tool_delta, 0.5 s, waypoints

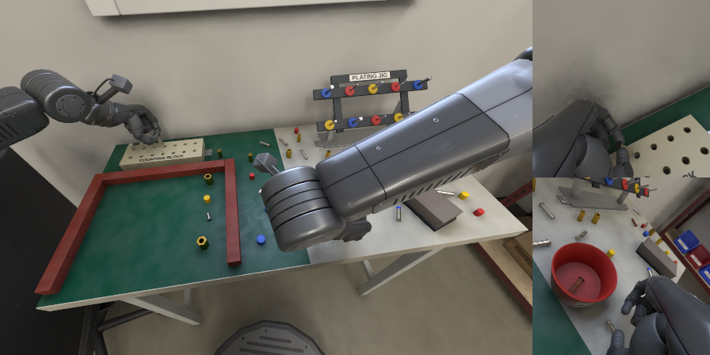R 112 382 183, 0 100 0, 84 0 54, 11, tips 18 28 107, 18 66 108, 7 44 74, -10 40 66, -22 39 60. L -305 361 449, 31 95 2, 12 -2 -99, 0, tips 18 -35 106, 19 -54 108, 6 -44 66, -10 -42 59, -21 -40 53. Base. Camera 406, -1 76 64, 100 2 0

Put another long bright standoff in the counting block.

R500500500500500500501t500500500i500500500m500500500r500500500l500500500 L484508491515472502500t500497498i500503499m500500500r500500500l500500499 B500500500
